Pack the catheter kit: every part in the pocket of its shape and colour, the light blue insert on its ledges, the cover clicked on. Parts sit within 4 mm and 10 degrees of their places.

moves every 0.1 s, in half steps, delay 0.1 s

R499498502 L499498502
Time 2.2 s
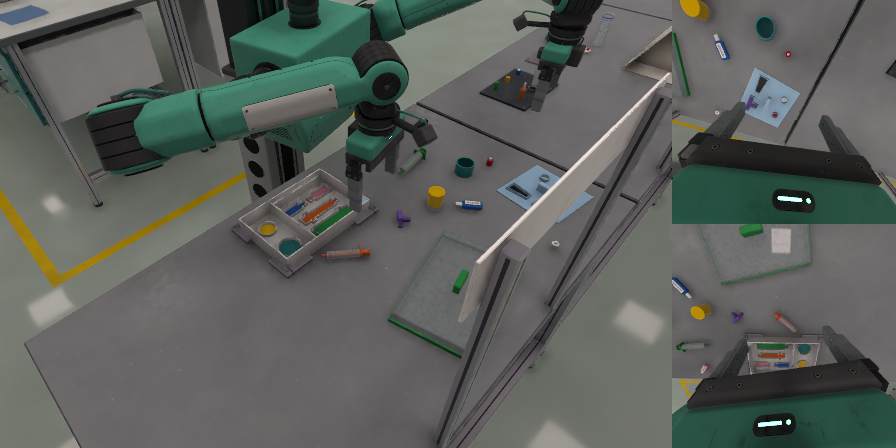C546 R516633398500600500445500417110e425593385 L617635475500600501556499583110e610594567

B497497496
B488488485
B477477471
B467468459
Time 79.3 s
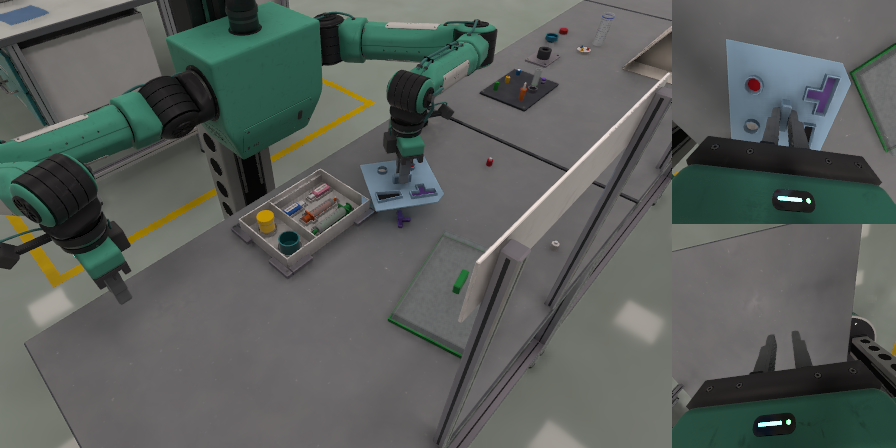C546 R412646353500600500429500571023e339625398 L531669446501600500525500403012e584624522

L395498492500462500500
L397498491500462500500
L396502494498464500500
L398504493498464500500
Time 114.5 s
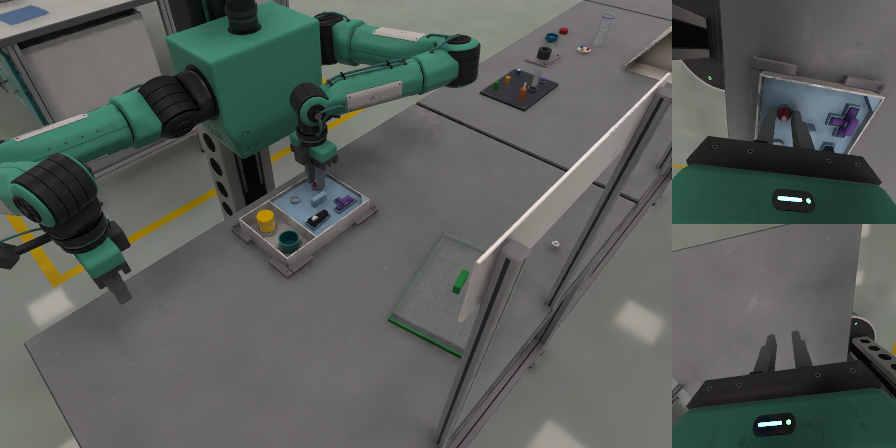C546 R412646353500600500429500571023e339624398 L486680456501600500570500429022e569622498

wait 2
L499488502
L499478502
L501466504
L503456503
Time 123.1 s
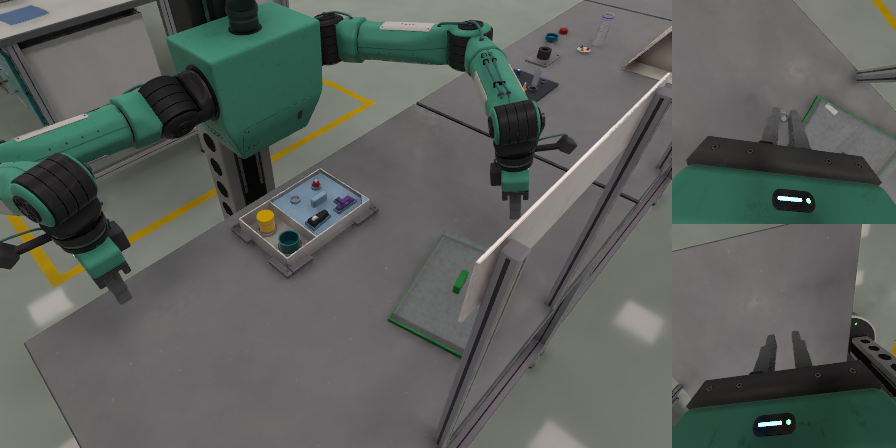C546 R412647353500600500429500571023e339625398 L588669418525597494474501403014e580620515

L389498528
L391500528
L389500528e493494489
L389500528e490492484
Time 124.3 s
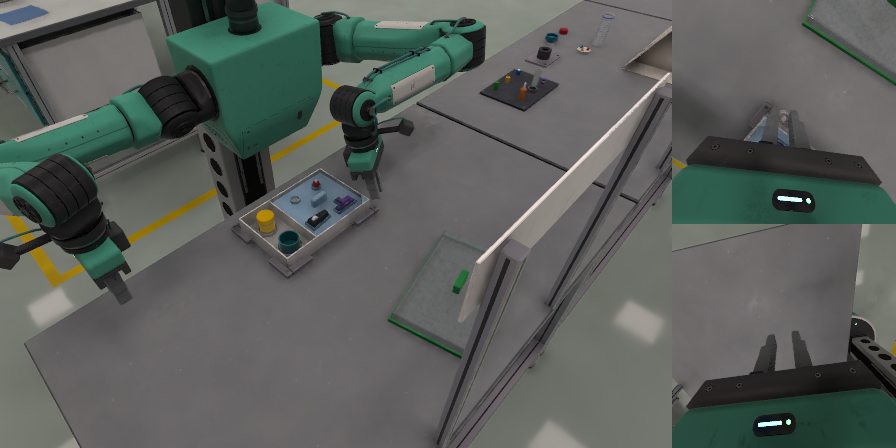C546 R412647353500600500429500571023e339624398 L516669435524597494473501404014e569615500

L391498528
L391502528
L393504527e442492446
L403508525
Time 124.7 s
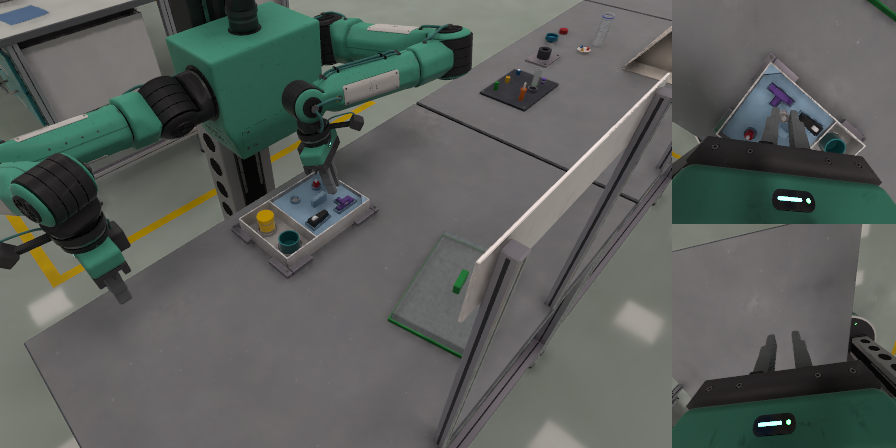C546 R412646353500600500429500571023e339624398 L492669440524597494473500404014e558614488

L417510524
L441510518
L462508511
L483506506
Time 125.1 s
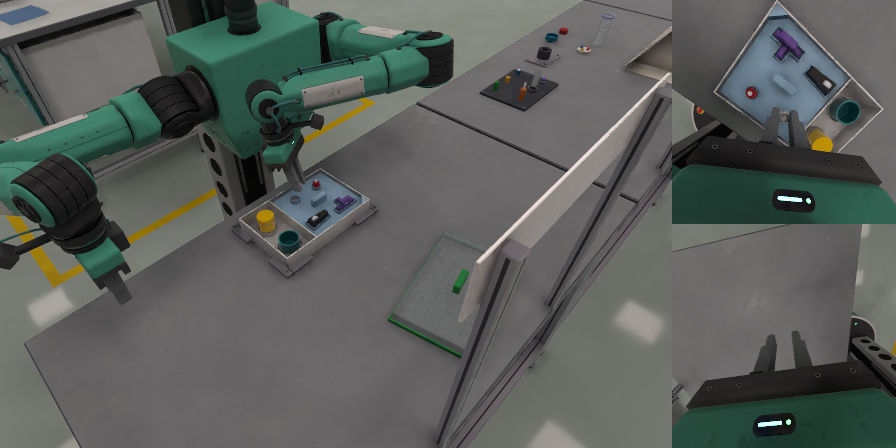C546 R412647353500600500429500571023e339624398 L476671444524597494473500404014e548614481

hold
hold
hold
L499508502
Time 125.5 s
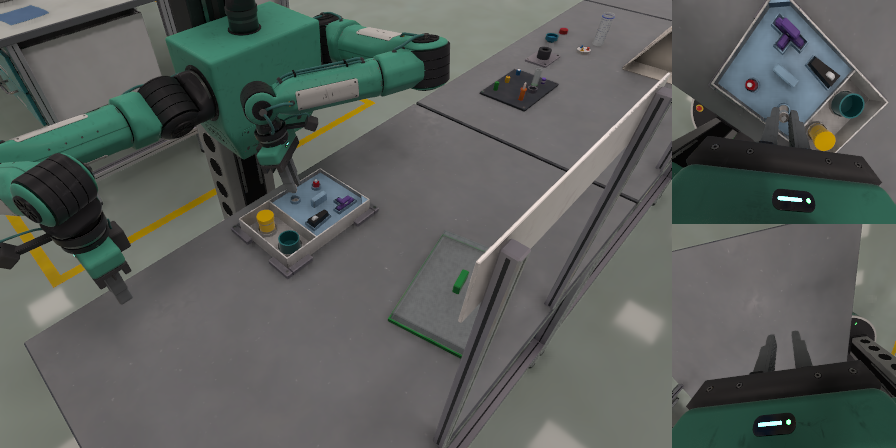C546 R413646353500600500429500571023e339624398 L475672444524597494473500404014e548614481

L500520502500500502500
L500526502
L500526502
L500518502
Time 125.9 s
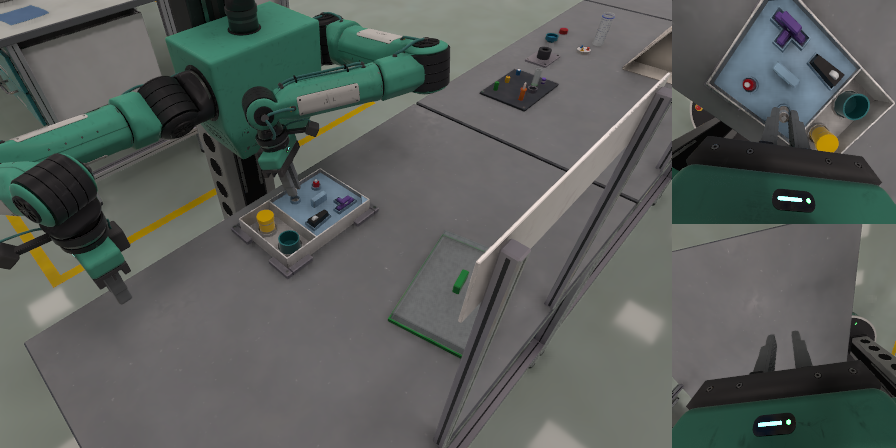C546 R412646353500600500429500571023e339624398 L475676444523597494473501404014e549617480

L500510502
L501506504
L501504504500498500510
L500500502500498500508
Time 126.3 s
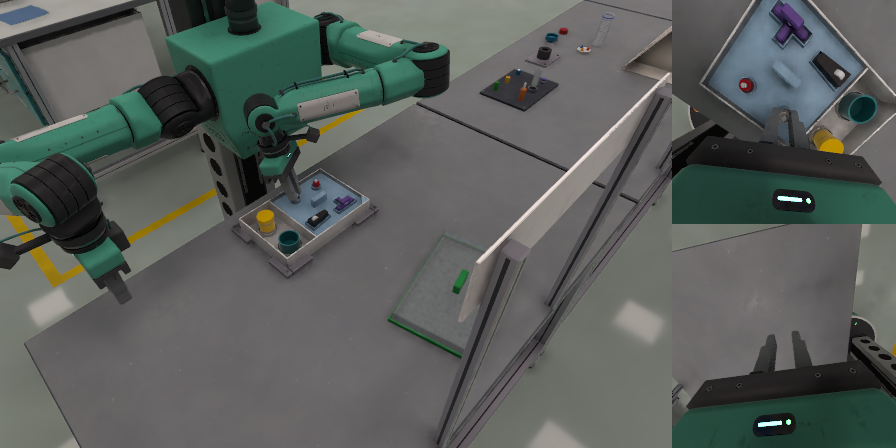C546 R412646353500600500429500571023e339624398 L475679444523597494473501404014e549618480

hold
hold
hold
hold
R512500506500500500506 L499486502
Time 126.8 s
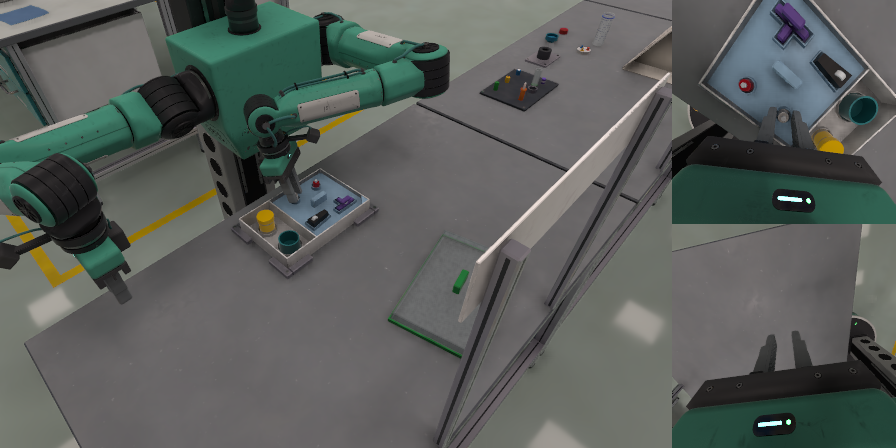C546 R412646353500600500429500571023e339624398 L475679444523597494474501403022e549619480

R527502508 L499472502
R550506513500498500500 L501450504
R572508518500496500500 L503432505e497438515
R589510520500496500500 L511416510e503414528
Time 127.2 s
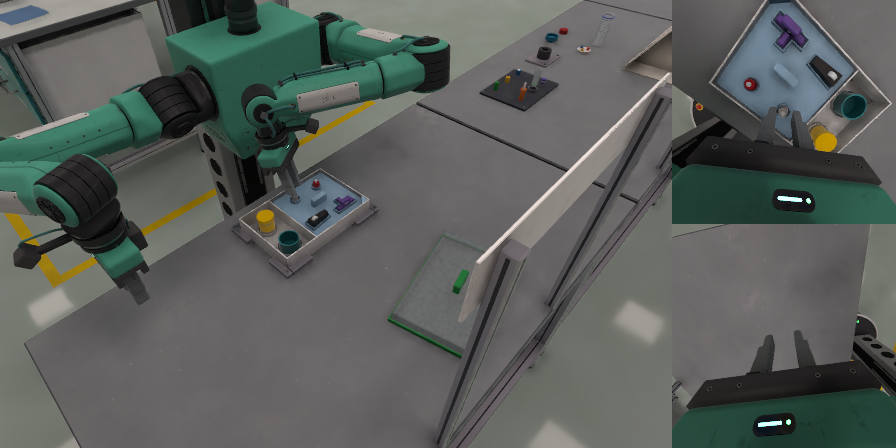C546 R420648354500600500429500570029e342621397 L475672444523597494474501403022e548616481

R596512525500496498500 L523406519e515426538
R600514524500496498500 L543410533500502502500e536434555
R604516523500496500500 L562424545501502504500e553438576
R604514523500496500500 L576444554501500506500e567464585
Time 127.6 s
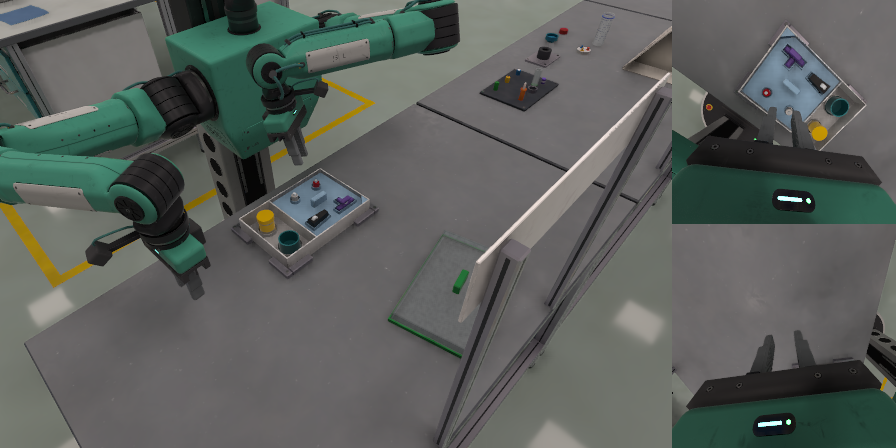C546 R444652359499600500426499567029e358607389 L484651451522597494473500404022e555595494

R602514523500496498500 L584466560501500506500
R602514523500496498500 L587482564501500506500
R602514523500496498500 L587494564503500505500
R602514523500496498500 L587498564503498503500e570526597
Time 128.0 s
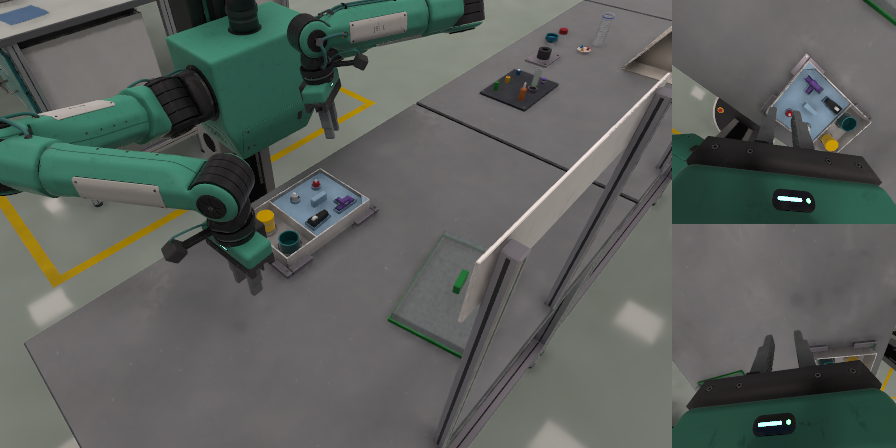C546 R467655363500600500424500565029e377600384 L502646464517598495473500404022e572597514

R600514522500494500500 L587500564501498504500e561526603
R600514522 L585500564501500506500e557532610
R602514523498496499500 L587500564
R602514523498494499500e601492501 L586498562503500503500
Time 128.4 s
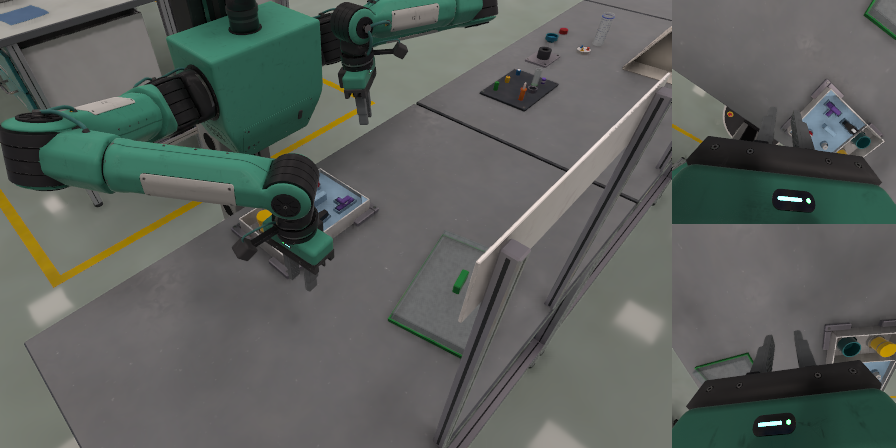C546 R486658367499600500422499563029e393597382 L519646475513599496474500404022e582602532

R600514522e604496504 L586498562501500506500
R600516522500496498500e605502508 L587498564501500506500
R602514521500496498500 L587498564501500504500
R600514522500496498500 L584500562503500503500
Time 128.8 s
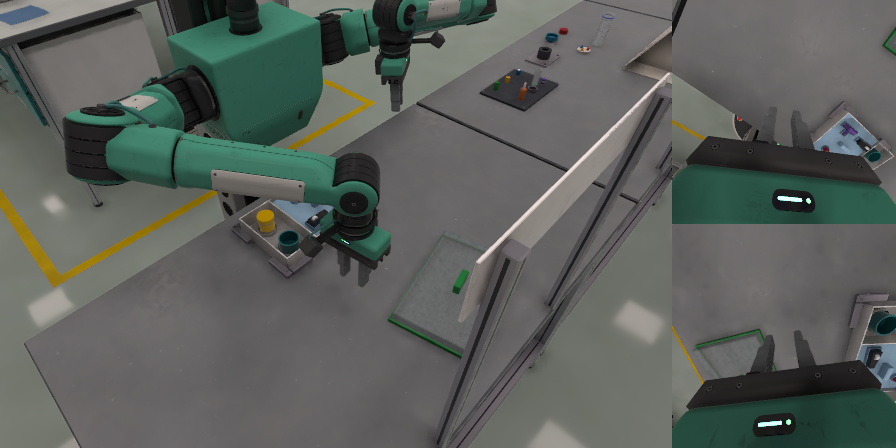C546 R512662372499600500420500560029e421596384 L541646491509600497473500404022e590613564

R600516522500496500500 L584498562503500505500e497534608
R600516522500494500500 L586498560501500506500e490532605
R600514522 L586498562501500504500e484530598
R599514520500496498500 L584498562501500504500
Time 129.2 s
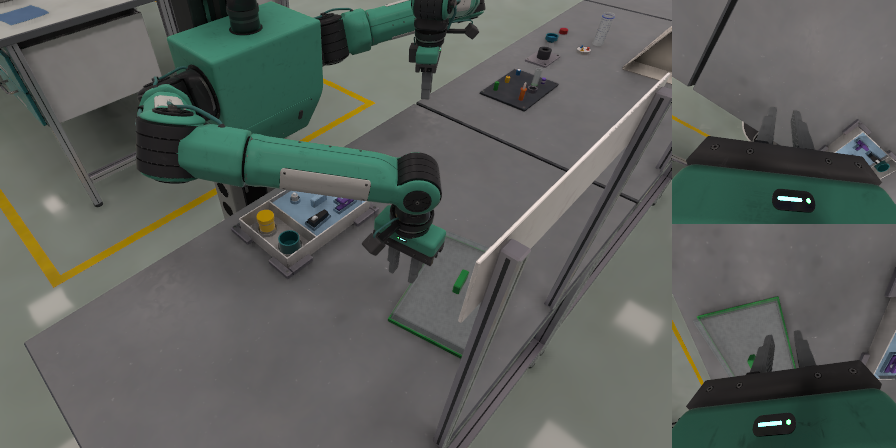C546 R534666376499600500418499557029e443601390 L560646504504600498473500404022e588620588

R597516520500496498500 L582498561503500503500
R589516518498496499500 L576498554503500503500
R575514515498496499500 L564498547501498504500
R552510510 L545496533
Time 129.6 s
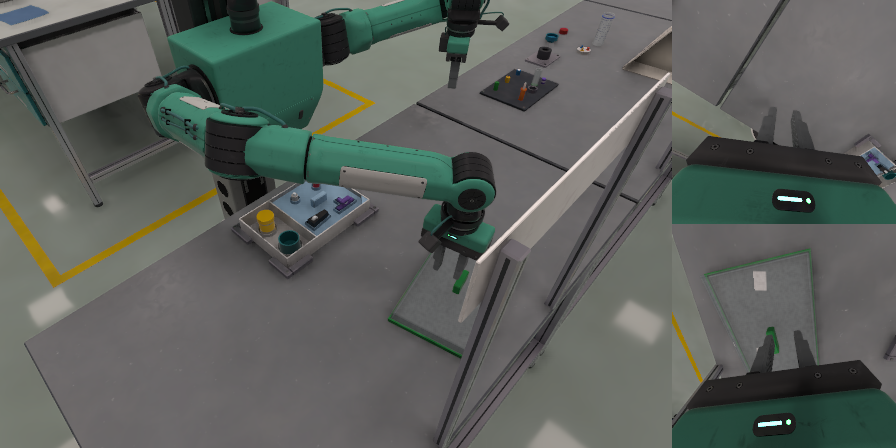C546 R554670380499600500416499555029e464608400 L577647516500600499474499404022e584626602

R530506507500498498500 L525496521
R513502501 L510498508502500500500
hold
L498498499
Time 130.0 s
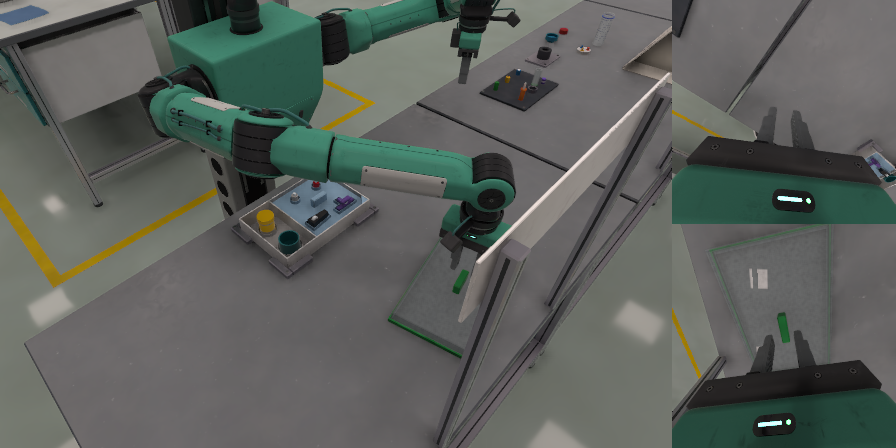C546 R559671381499600500416500554029e469611403 L581647519500600500474500403022e583626605

hold
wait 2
R496498499 L496498499
R493498497 L495496497
L495496497
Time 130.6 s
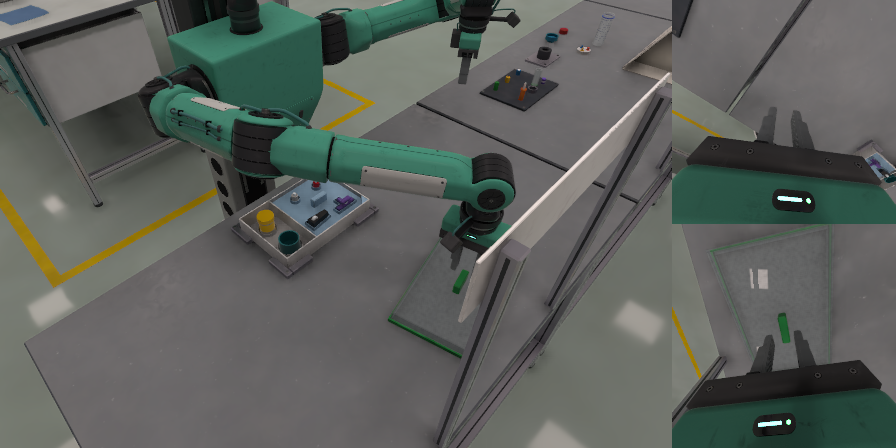C546 R559671381499600500416500554029e469611403 L581647519500600500474500403022e583626605

hold
hold
R496508501
R496518501
R496530501
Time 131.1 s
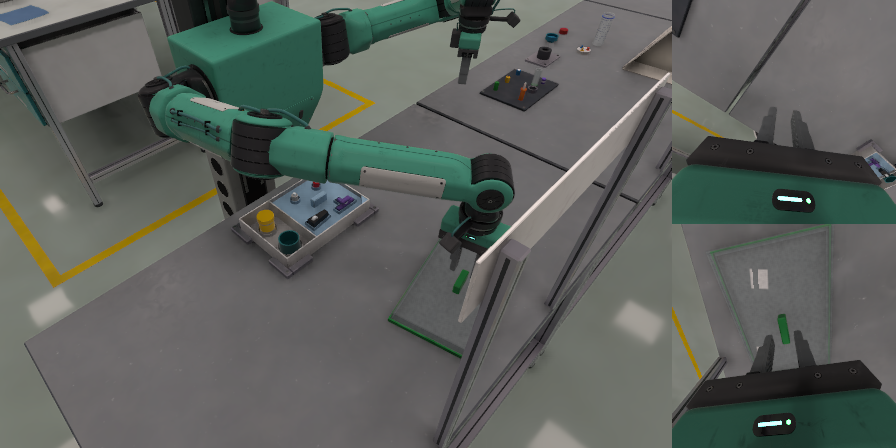C546 R559671380500600500416500554029e468611403 L581646519500600500474500403022e583626604

R496538501
R496534501
R498524500500500500494
R498514500
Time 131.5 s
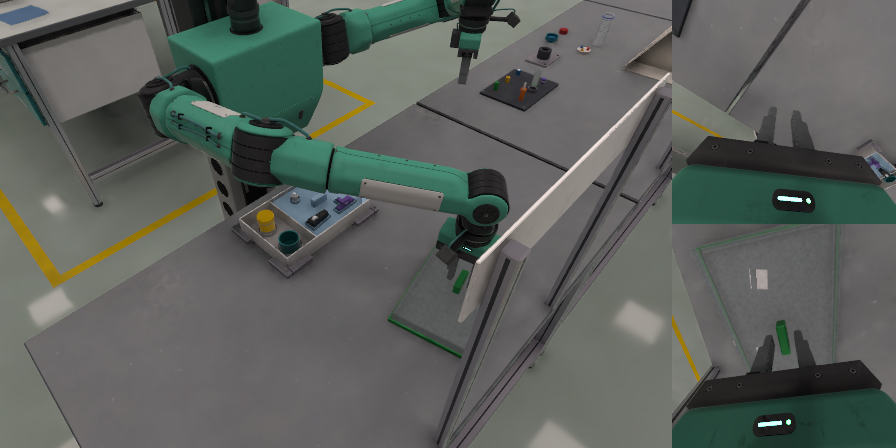C546 R558679380499600500416500554029e468615401 L581646518500600500474500403022e583626604

R496508501500500498497
R496502501
hold
R498498500500500500500
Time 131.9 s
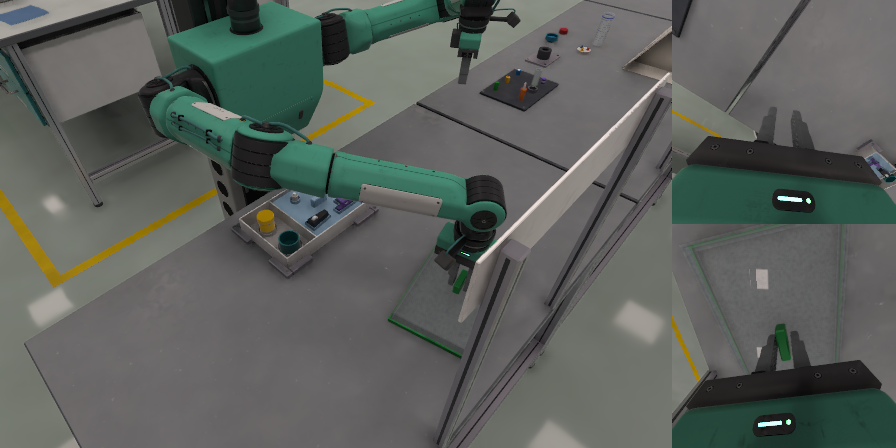C546 R558682380500600499416500554020e468616401 L581646518500600500474500403022e583626604

R498498500500500500494
hold
R496498501500500500495
hold
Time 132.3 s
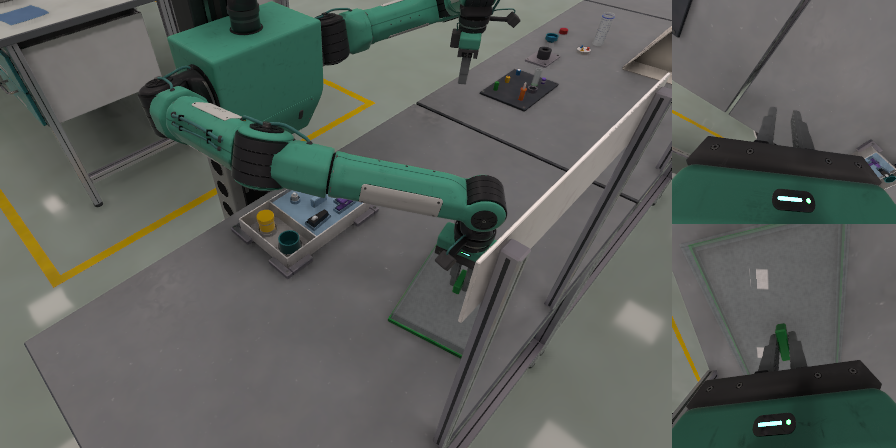C546 R558682380500600499416500554014e468616401 L581646518500600500474500403022e583626604

hold
hold
R498490500500500500496
R498478500
R498460500500500500504
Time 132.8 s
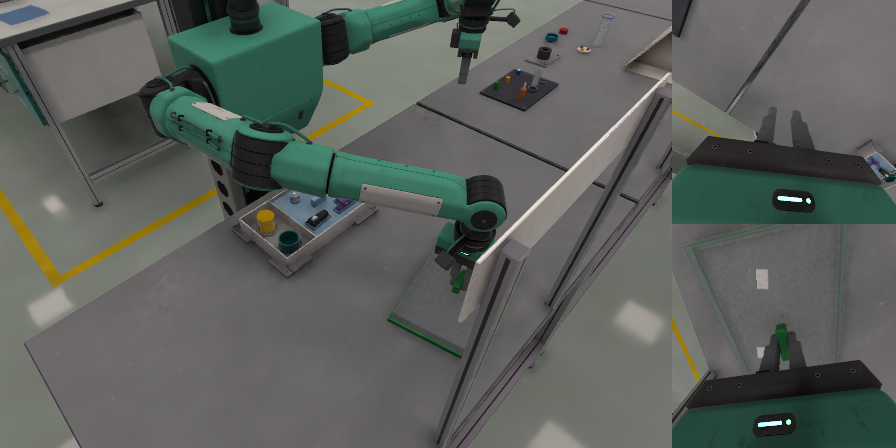C546 R558681380500600499416500554013e468616401 L581646518500600500474500403022e583626604

R496446501e505476513
R496440501
R494442501
R485456508
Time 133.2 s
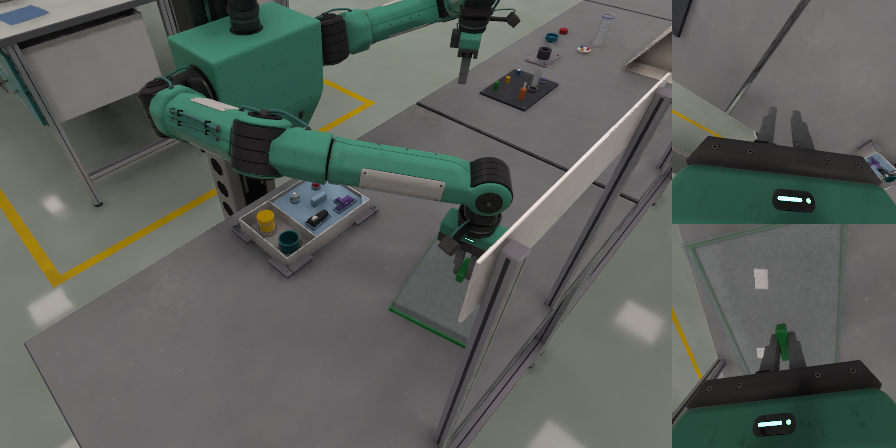C546 R558669381500600499416500554012e468609403 L581646519500600500474500403022e583626604

R473470515500502500500
R453486527500504500500
R436494542500506500500
R420496552502506500500
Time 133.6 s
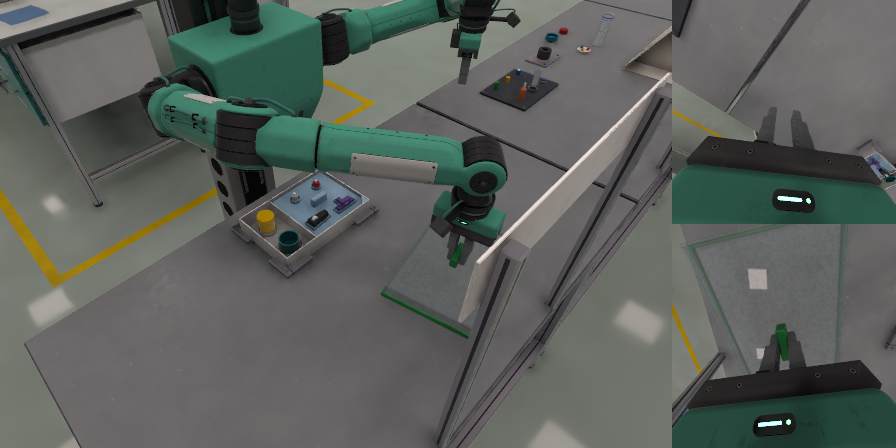C546 R553665384500600499417500555012e461604400 L581646518500600500474500403022e583626604

R411498558502506500500e420460467
R407498561502506500500
R408498563502508501500
R406498563500508502500
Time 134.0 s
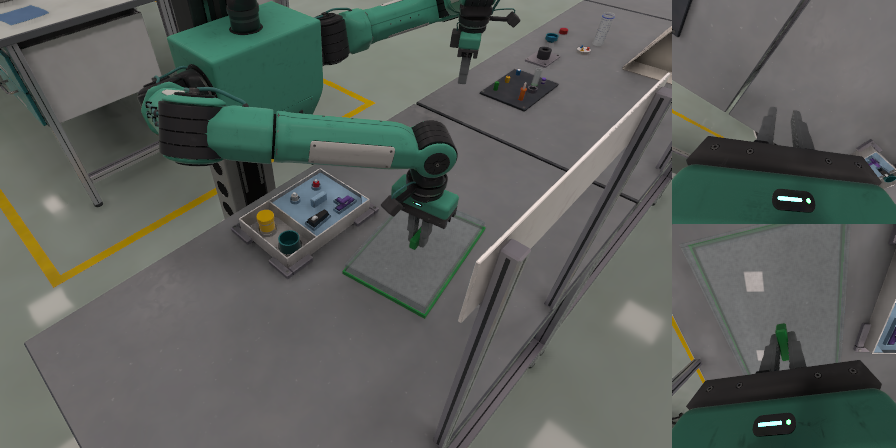C546 R536664396501600499419501559012e443595392 L581646518500600500474500403022e583626604

R407498561500508502500e434472489
R407498561502506500500e434474491
R407498561502506500500e437480492
R407498559500508502500e439482496
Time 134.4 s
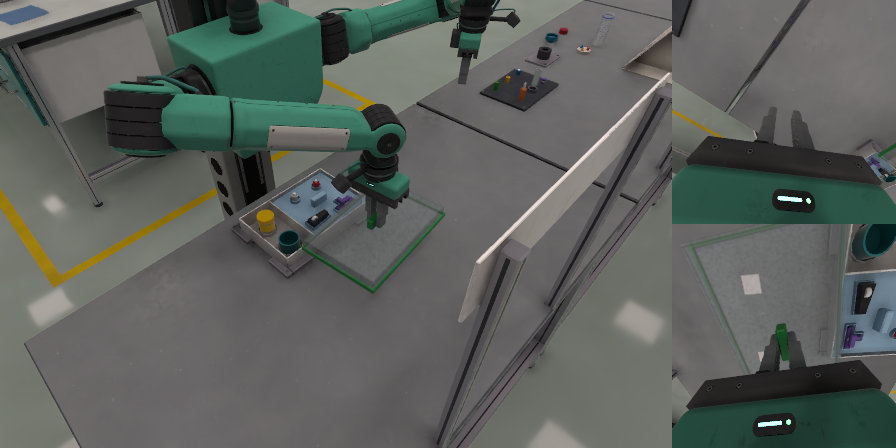C546 R514664411501600499423501564012e424587389 L581646518500600500474500403022e583626604

R407500561500508502500e444484497
R407500561500508502500e444484499
R409502558500506500500e447486500
R416506555502506500500e453492501
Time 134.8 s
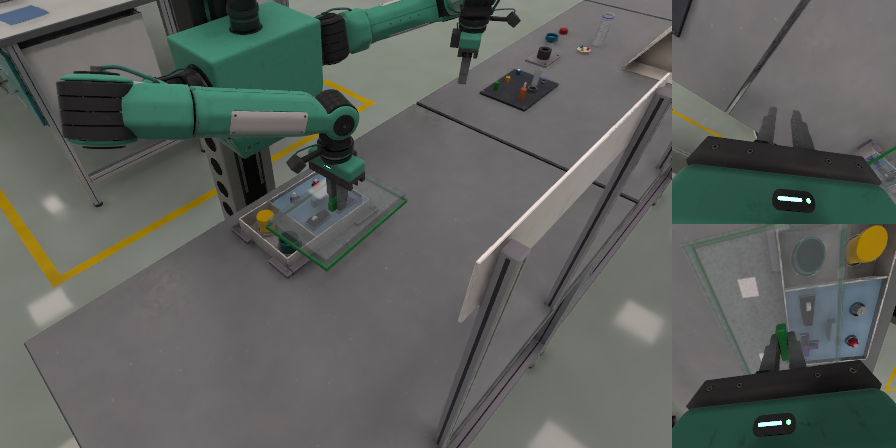C546 R494665424501600498427501568012e411584389 L581646518500600500474500403022e583626604

R427506548502506501500e463494500
R449506535500504502500e478498501
R468506522e488500501
R482510510e498504499
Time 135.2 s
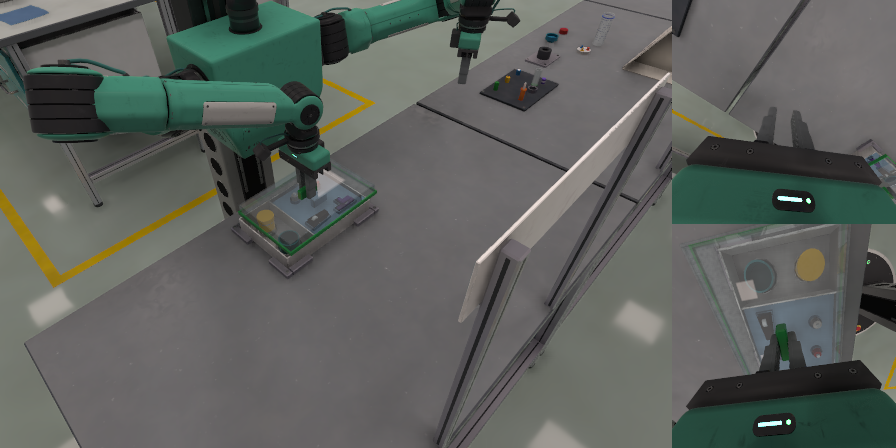C546 R481666434501600499429501570012e405583389 L581646518500600500474500403022e583626604

R493514504e505506497
R498514500e507506496
R498508500e505504497
R498502500e501502498
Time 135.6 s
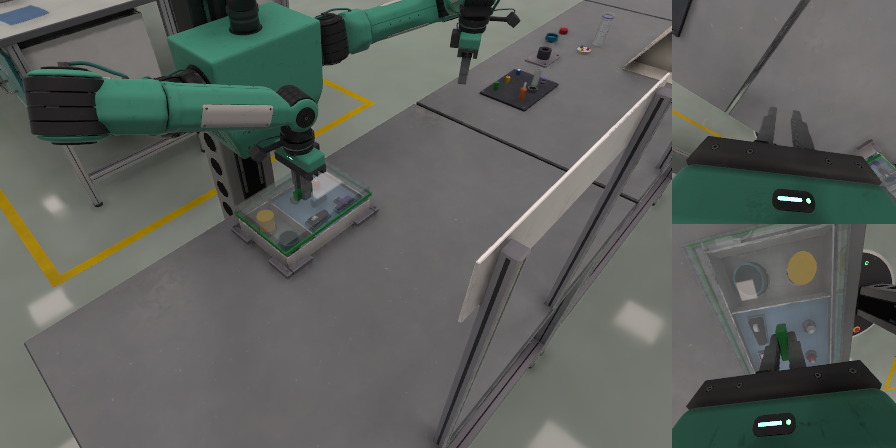C546 R480669434500600499429501570012e406583389 L581646518500600500474500403022e583626604

Re502500500
hold
hold
hold
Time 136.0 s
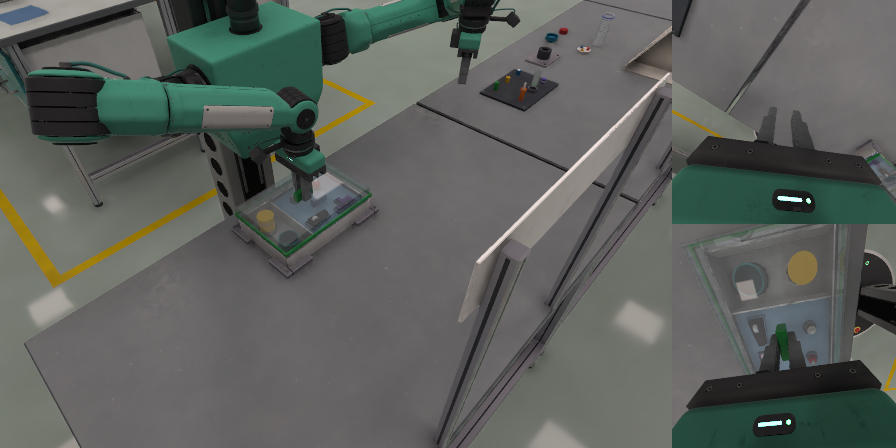C546 R480669434500600499429501570012e406583389 L581646518500600500474500403022e583626604

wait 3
R499502496504502499500
R499506494506502501500
R497506495
R498506499
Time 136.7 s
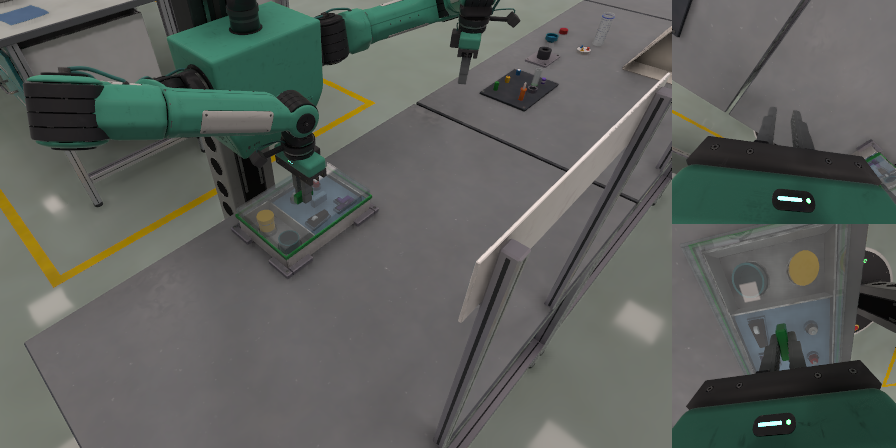C546 R480671433500600502430499571012e405585388 L581646518500600500474500403022e583626604

R499504506
R498502511
R497500507
R497500503
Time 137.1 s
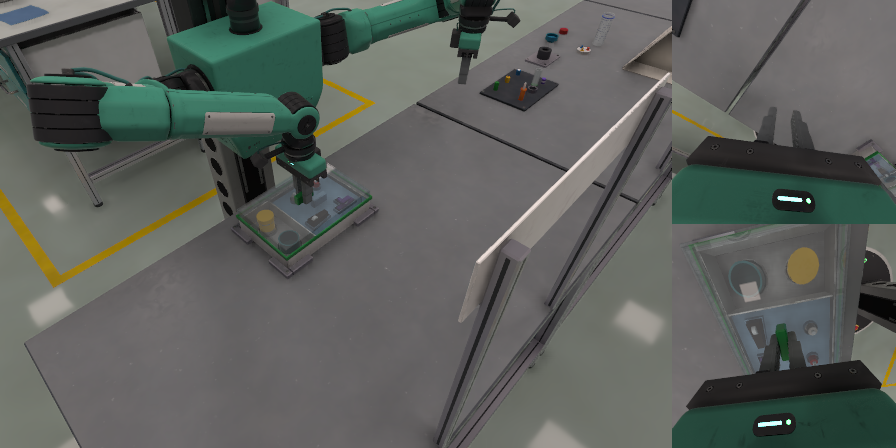C546 R480672435500600501430499571012e406585388 L581646518500600500474500403022e583626604

R497502503498500499500
R498504500
R498504500498500500500
R498504499
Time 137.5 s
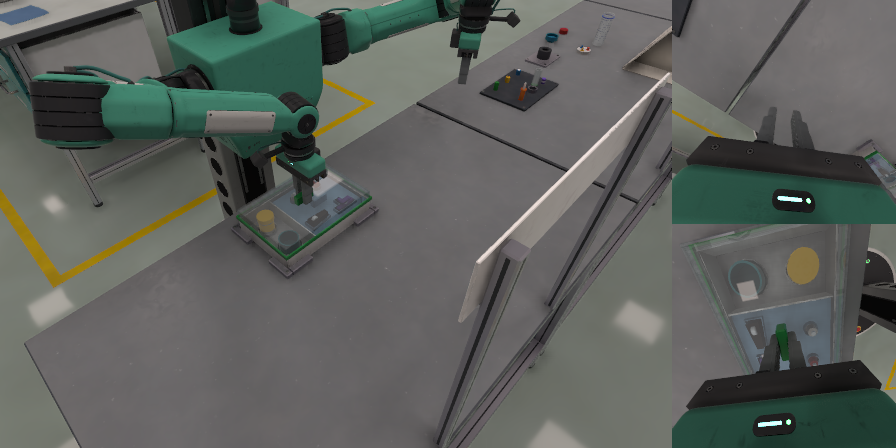C546 R480672435500600499430501571012e407584388 L581646518500600500474500403022e583626604

hold
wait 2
R498506500
R498512500
R496518501
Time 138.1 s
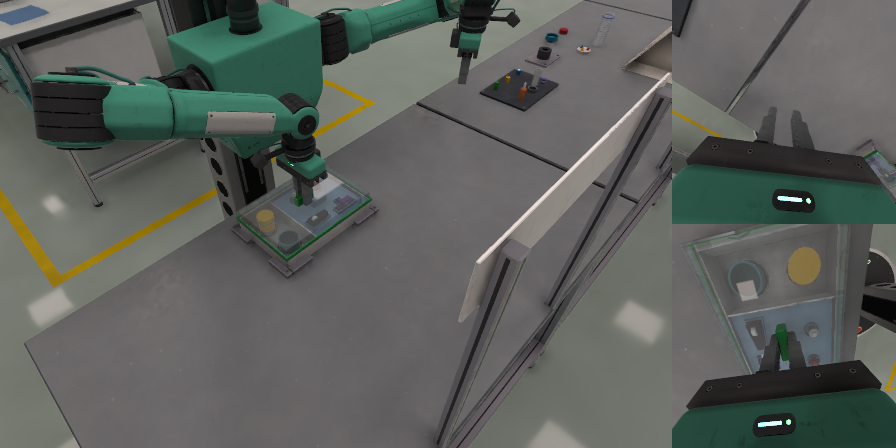C546 R480673434500600499430501571012e407585388 L581646519500600500474500403022e583626604

R496522501
R496528501
R496532501
R498534500
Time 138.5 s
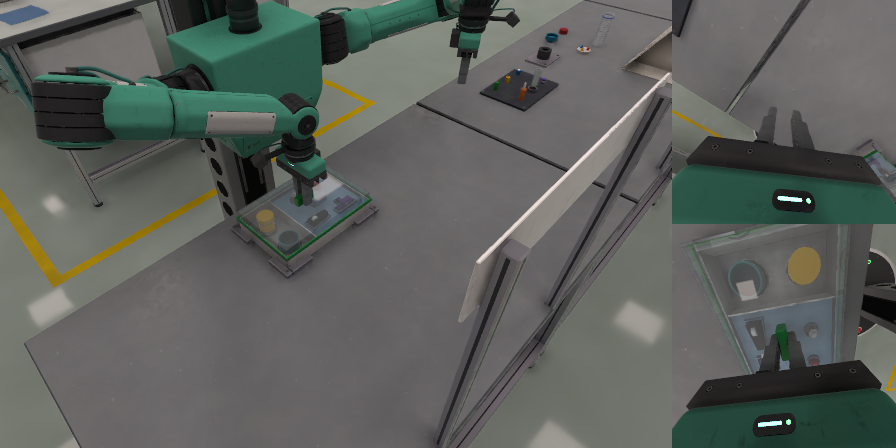C546 R480673434500600499429501571012e408585388 L581646519500600500474500403022e583626604

R498536500
hold
hold
R498524500
R498514500 L500498498
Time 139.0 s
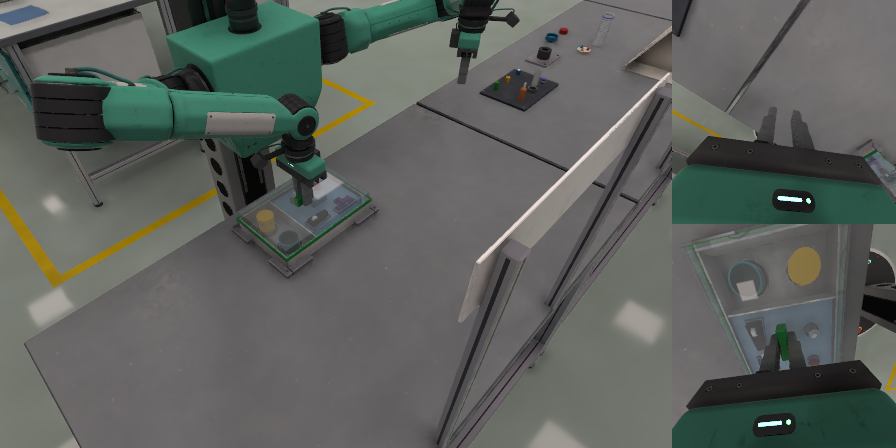C546 R480673434500600499429501571012e407585388 L581646519500600500474500403022e583626604

R498504500
R498496500e503492503
R498492500
R499488502
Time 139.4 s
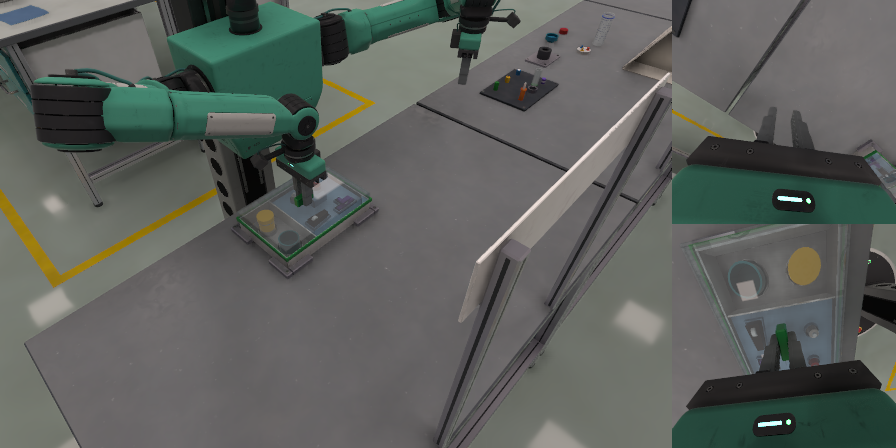C546 R480673434500600499429501571012e407585388 L581647518500600500474500403022e583626604

hold
hold
hold
R498500500
R498502500
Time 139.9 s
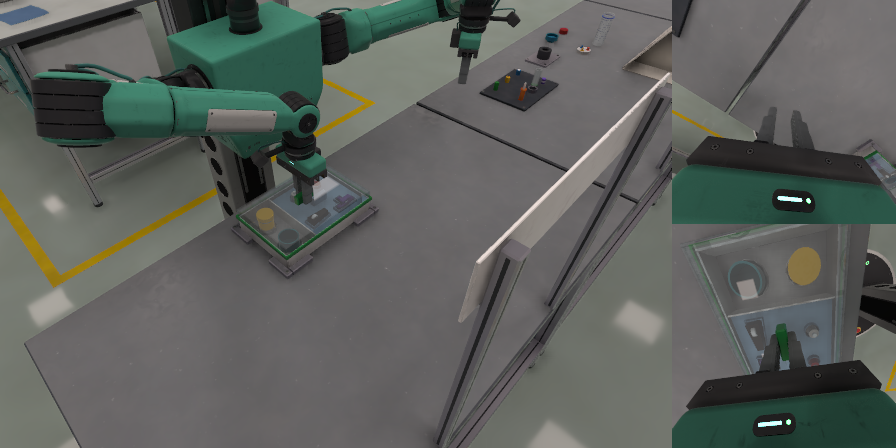C546 R480672434500600499429500571012e407584388 L581646518500600500474500403022e583626604

R498504500
R498504500500500500514
hold
hold
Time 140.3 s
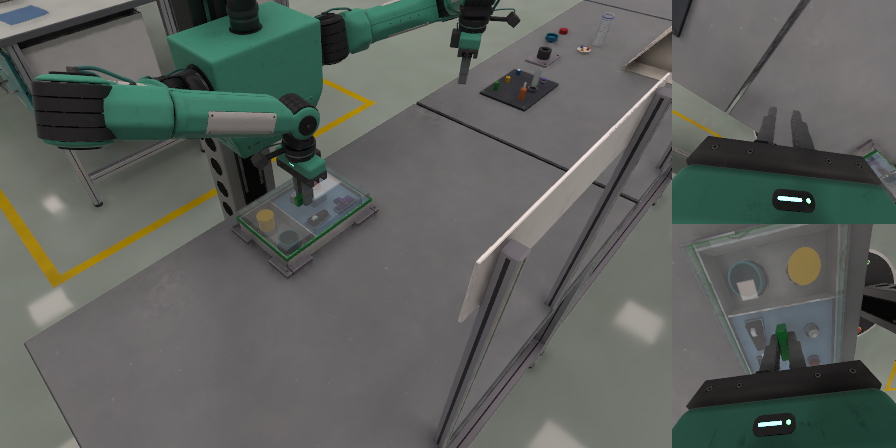C546 R480673434500600499429501571017e408584388 L581646518500600500474500403022e583626604

hold
R496498501
R496488501
R498474500
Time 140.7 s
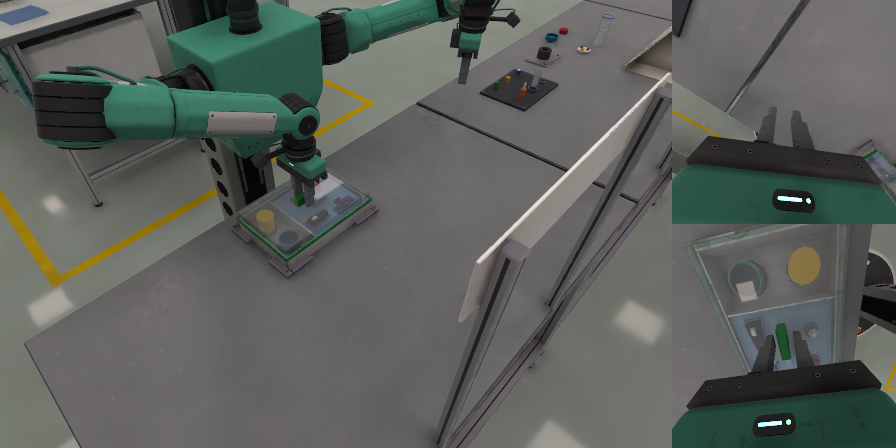C546 R480672435500600499429500571026e407584388 L581646518500600500474500403022e583626604

R498452500
R498434500e477478514
R498418500e474472519
R498410500e474472519
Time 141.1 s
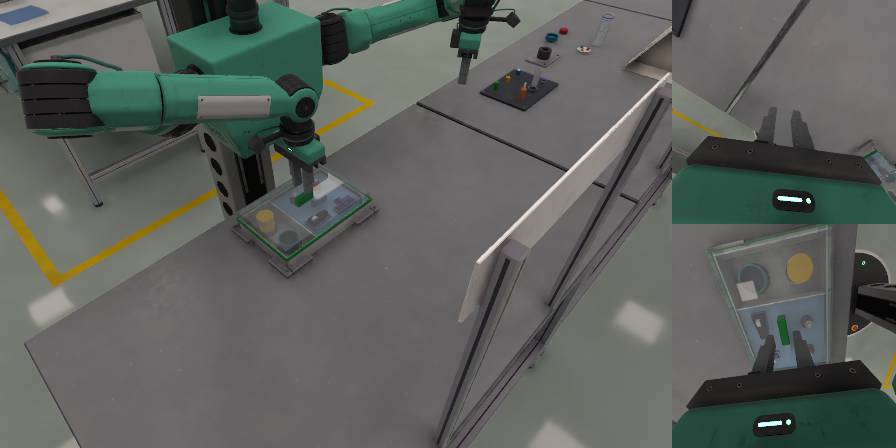C546 R480659435500600499429501571026e402580391 L581646518500600500474500403022e583626604

R498414500e477476516
R498424499e483480514
R498446499
R498466500
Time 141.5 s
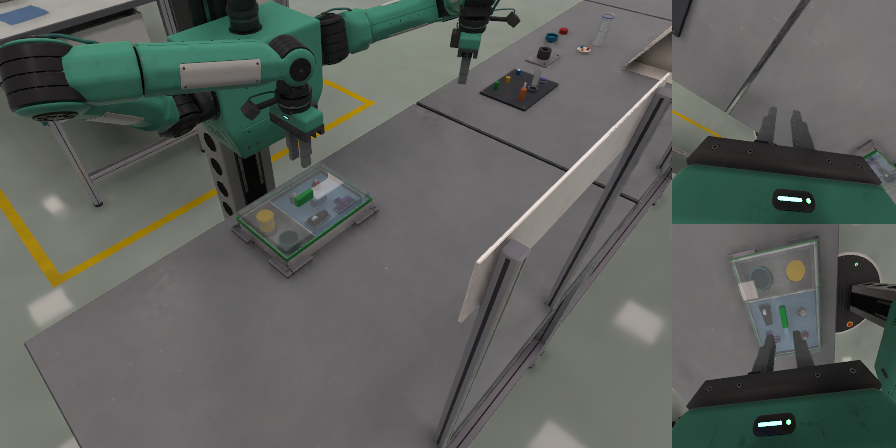C546 R480642435500600499429501571026e398575394 L581646518500600500474500403022e583626604

R498484500
hold
hold
hold
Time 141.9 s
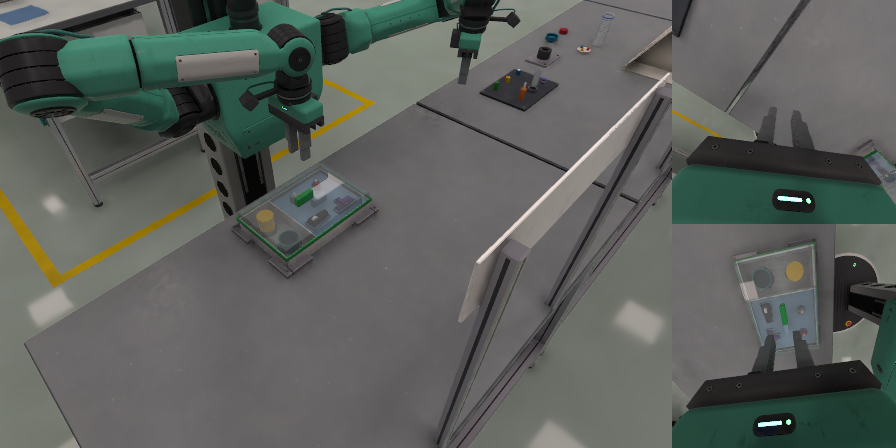C546 R480640435500600499429500571026e397575395 L581646518500600500474500403022e583626604

hold
hold
hold
hold
